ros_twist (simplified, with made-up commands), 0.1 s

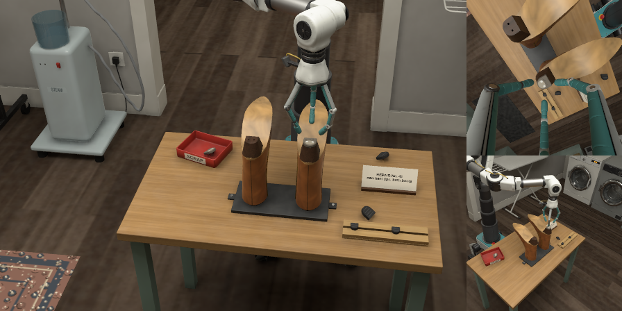R 711 12 293, 0 0 -100, -46 89 0, 52, tips 0 -33 200, 28 16 200, -28 16 199. Base. Camera 2132 41 1244, -80 -13 -59, -14 99 -4

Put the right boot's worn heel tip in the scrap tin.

twist: {linear: {x: -0.001, y: 0.004, z: -0.026}, angular: {x: 0.00, y: 0.00, z: 0.00}}
gripper: {position: 0.052}
thumb: {thumb_x: 0.000, thumb_y: 0.000, thumb_z: 0.000}
index: {index_x: 0.000, index_y: 0.000, index_z: 0.000}
middle: {middle_x: 0.000, middle_y: 0.000, middle_z: 0.000}
cmd_vel: {linear: {x: 0.000, y: 0.000}, angular: {z: 0.00}}
